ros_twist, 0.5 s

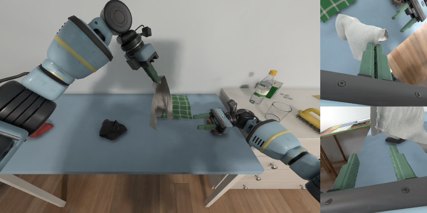R 554 -167 946, -10 100 0, 100 10 0, 50. L 603 17 1129, 9 -48 -87, -71 -64 28, 2. Base. Head 0 40. Camera 191 0 1340, 77 0 -64, 0 -100 0

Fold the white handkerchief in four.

right_twist: {linear: {x: 0.000, y: 0.000, z: 0.000}, angular: {x: 0.00, y: 0.00, z: 0.00}}
right_gripper: {position: 0.050}
left_twist: {linear: {x: 0.000, y: 0.000, z: 0.000}, angular: {x: 0.00, y: 0.00, z: 0.00}}
left_gripper: {position: 0.000}
cmd_vel: {linear: {x: 0.000, y: 0.000}, angular: {z: 0.000}}
head: {pan: 0.00, tilt: 0.00}
